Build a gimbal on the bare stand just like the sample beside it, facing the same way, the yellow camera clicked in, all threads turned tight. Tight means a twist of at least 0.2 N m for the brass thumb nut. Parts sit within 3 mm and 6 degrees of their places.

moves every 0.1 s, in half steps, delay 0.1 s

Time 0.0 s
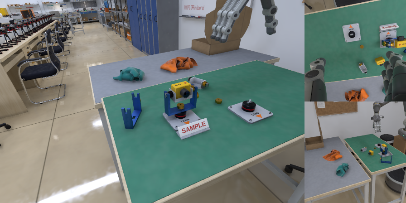C532 R576532397500600500402500483152t500408676i530590678m500590678r470590678e603433307

hold
Ri500503499r500503499
Ri500513494r500513494
Ri500520490r500520490
Ri500528483r500528483
Ri500522485r500522485
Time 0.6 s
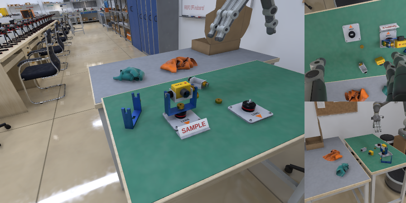C532 R576532397500600500402500483152t500408676i530606671m500590678r470606671e603433307

Ri500512491r500512491
Ri500506495r500506495
hold
Rt500501500m500499500
R490500497500506500500t500509500m500491500
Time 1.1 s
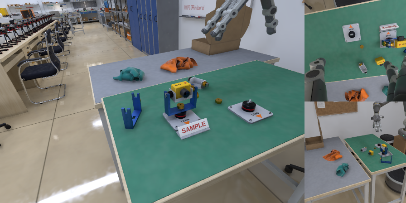C532 R576532397500600500402500483152t500407676i530623658m500590678r470623658e603433307

R475502495500514500500t500512500m500488500
R448510490500528500500t500511499m500489499
R422522485500546500500t500503501m500497501
R401532482500556500500t500511503i500498501m500482503r500498501
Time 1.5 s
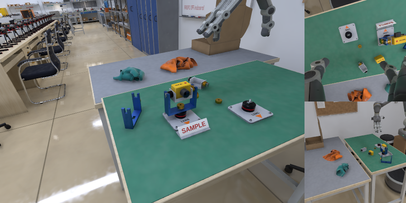C532 R570533396500600500400500495136t500418676i530623658m500578678r470623658e602434307

R393536479500560500500t500501500i500501499m500498500r500501499
R390538477500562500500
R388540477502564502500t500498498m500504498
R387540477502566502500t500509501i500501499m500483501r500501499
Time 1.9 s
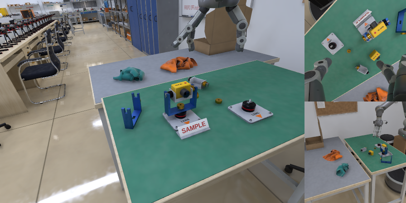C532 R547541392501600500408501540126t500422677i530621660m500572679r470621660e594436313

R387542477500566502500t500501499i500503497m500502499r500503497
R387544479500564502500
R387544479500564502500i500505496r500505496
R387544477502564502500
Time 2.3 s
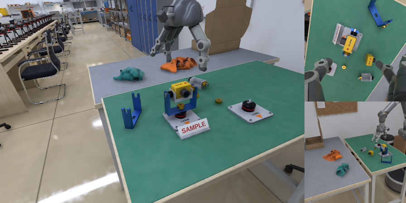C532 R522550387501600499439501579123t500424677i530621660m500571679r470621660e581442319

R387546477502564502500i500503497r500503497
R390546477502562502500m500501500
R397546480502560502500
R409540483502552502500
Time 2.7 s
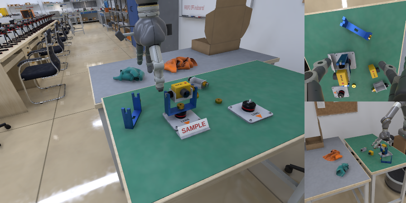C532 R497560382501600500484501599129t500423676i530625657m500575678r470625657e564452322

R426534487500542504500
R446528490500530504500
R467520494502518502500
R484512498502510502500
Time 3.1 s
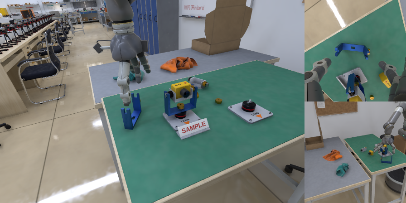C532 R480568379501600499517500598130t500422676i530625657m500576678r470625657e551462323

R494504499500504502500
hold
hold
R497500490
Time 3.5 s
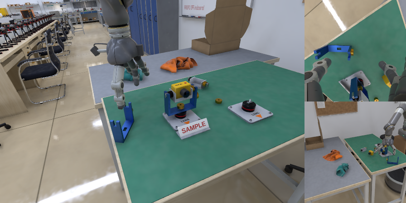C532 R478570379500600500522500597130t500422676i530625657m500576678r470625657e550463323

R493498477
R487498457500498500500
R481498444
R481498444
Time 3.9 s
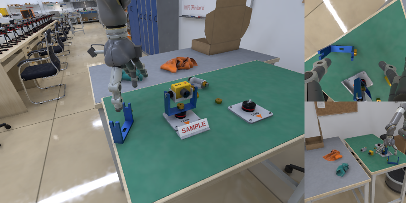C532 R476570374500600500522500598130t500422676i530625657m500576678r470625657e549462321

R486498453
R490500467
R494500481
R497500490
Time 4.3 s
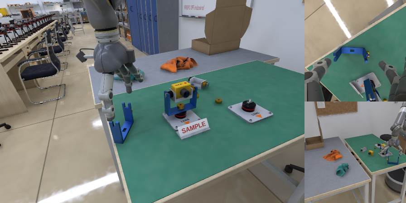C532 R472570364500600500521500598130t500422676i530625657m500576678r470625657e548460316

hold
hold
hold
R502512498
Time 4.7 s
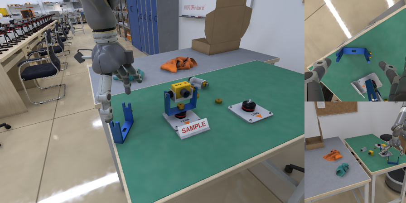C532 R472570362500600500521500598130t500422676i530625657m500576678r470625657e548459315

R500524496
R500534498
R500536500t500505500m500495500
R502530500t500512500m500488500
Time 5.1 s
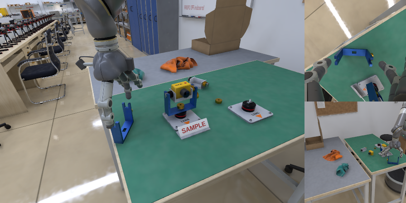C532 R472575362500600500521500598129t500422676i530625657m500576678r470625657e547461316

R500520500m500488500
R500510500t500509500m500488500
Rt500494500m500499500
Rt500497501i500498502m500494501r500498502
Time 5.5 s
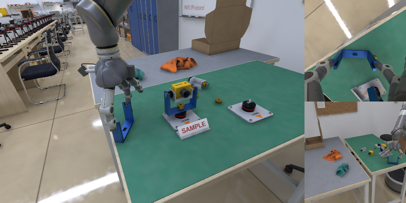C532 R472579362500600500521500598107t500432676i530625657m500563678r470625657e546463317

Rt500505502i500493506m500486501r500493506
Rt500518501i500493506m500473499r500493506
Ri500492506r500492506
R500498500t500518500i500492506m500475498r500492506
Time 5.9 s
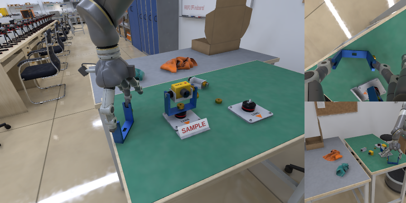C532 R472579362500600500521500598104t500430677i530620661m500558679r470620661e546463317

R502484500i500492506r500492506
R504462502i500492505m500475497r500492505
R512430503500502500500i500492505r500492505
R523406503500506500500i500492505r500492505
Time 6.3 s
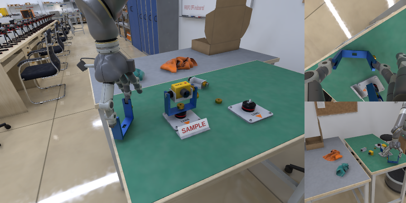C532 R472574362500600500521500598102t500432676i530609669m500558678r470609669e547461316

R541394507500510500500i500492505r500492505
R560394511500514500500i500492504r500492504
R580406515498520500500
R595420517498524498500
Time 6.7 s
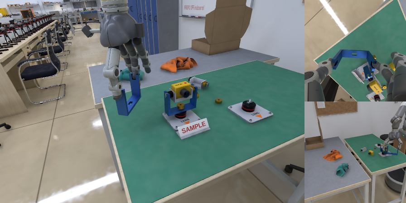C532 R483551364499600501530500595102t500432676i530599674m500558678r470599674e558450311

R607438521500526498500i500496501r500496501
R613452521500526498500
R619464522498528498500
R622476524498530498500
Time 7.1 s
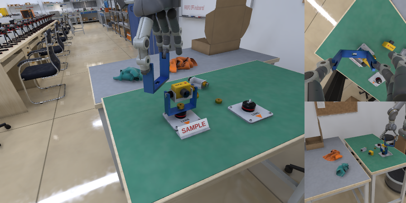C532 R506539368499600501548500588102t500432676i530594676m500558678r470594676e574439305

R624488523498530496500
R624496523500532496500
R624504523500532498500
R624512523500530498500
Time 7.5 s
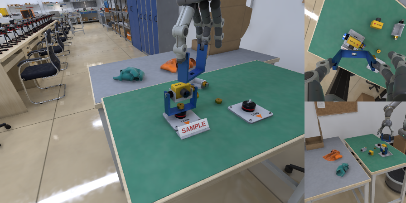C532 R533536373499600500568500574102t500432676i530594676m500557678r470594676e588433299

R622522524500530498500
R619528522498530498500
R617538522500528498500
R613546523500526498500
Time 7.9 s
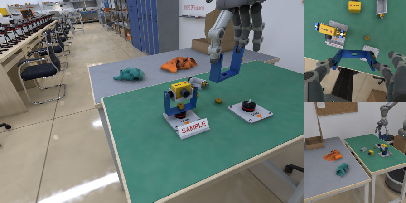C532 R557541377499600499581501558102t500432676i530594676m500557678r470594676e597431296

R601556518500526498500
R586564516500522498500
R564564512502516500500
R541558507502510500500
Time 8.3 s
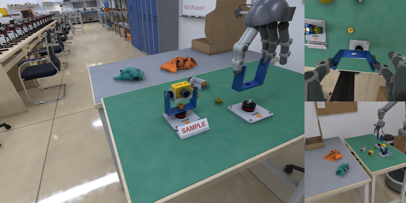C532 R582555381499600499591501541102t500432676i530594676m500557678r470594676e598432300

R521544504
R508530501502502498500
R502514500
hold
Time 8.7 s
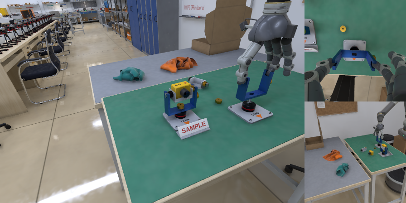C532 R586564382500600500593500537102t500432676i530594676m500557678r470594676e596433305

R500498498500500500500
hold
R500500500
R498504500
